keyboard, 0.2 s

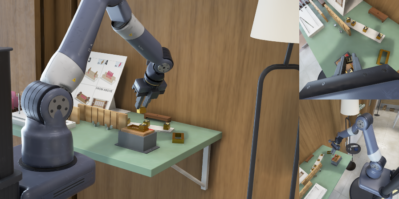R -13 430 1664, -28 83 48, 86 -1 52, 21. Base. Camera 580, 1 24 97, 100 -4 0

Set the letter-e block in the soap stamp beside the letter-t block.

> a5 s19 i2 q13 j1 x21
